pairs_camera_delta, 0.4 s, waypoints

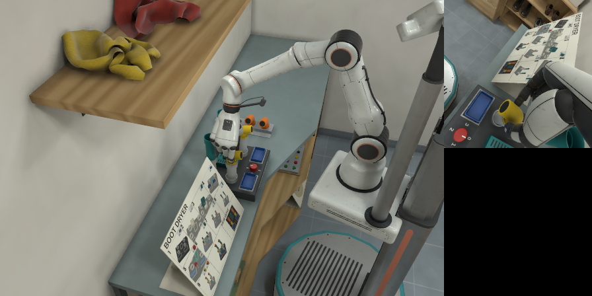R 48 23 1575, 9 56 82, -30 80 -52, 22, tips 22 36 176, 22 97 178, 9 63 95, -14 61 84, -31 56 76. Base. Camera 1283, -2 -74 -67

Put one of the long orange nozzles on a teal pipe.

position x=+2 y=-50 z=-38 rotation rx=+0.1 ry=+3.1 rz=+2.9 grip=+5 thumb thumb_x=-1 thumb_y=-3 thumb_z=+0 index index_x=-1 index_y=+3 index_z=+0 middle middle_x=-1 middle_y=+0 middle_z=+7 ring ring_x=+0 ring_y=-4 ring_z=+9 little little_x=+0 little_y=+0 little_z=+6 | base forward=+0 left=+0 turn_left=+0.0
